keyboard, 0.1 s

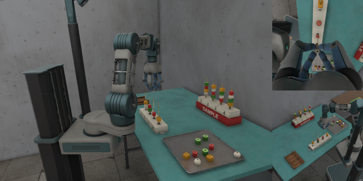R 85 323 1095, 0 100 0, 91 0 -41, 19, tips 0 -19 156, 19 0 156, 0 19 157, -20 0 157. Base. Camera 574, -2 29 96, 100 6 0

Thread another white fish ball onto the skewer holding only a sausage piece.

> f4 x15
